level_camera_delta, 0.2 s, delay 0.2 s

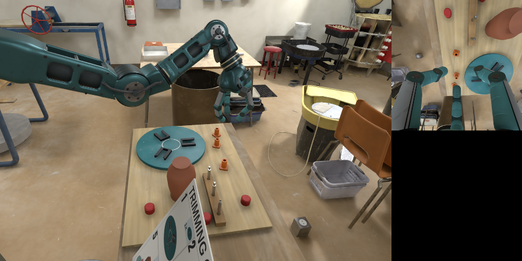R 120 370 647, 0 100 0, -92 0 39, 43, tips 0 -30 153, 26 15 152, -26 15 152. Base. Camera 608, 2 56 83, 100 -3 0

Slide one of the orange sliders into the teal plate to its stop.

R500543500500500500501t500500500i500501500m500501500 B500500500
